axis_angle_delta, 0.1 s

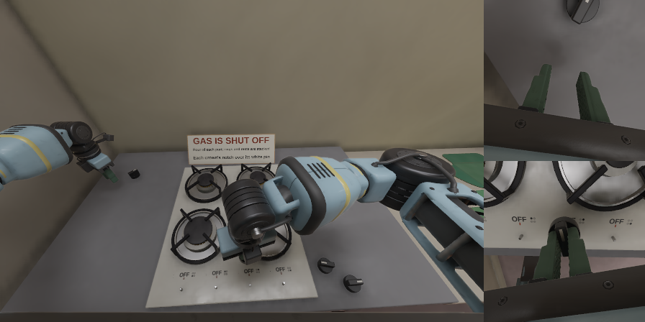R 307 -11 112, 1 -1 -100, 30 -95 1, 11. L 590 511 64, 1 -1 -100, -46 -89 0, 31. Base. Head 0 44. Camera 169 -1 553, 72 0 -69, 0 -100 0

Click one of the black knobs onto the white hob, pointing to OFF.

right position: -0.1 0.1 0.0; rotation: -0.83 -0.56 0.08 0.1; gripper: 0.0
left position: -0.1 0.1 0.0; rotation: -0.75 -0.59 0.30 0.1
base: -1.1 2.6 -3.1
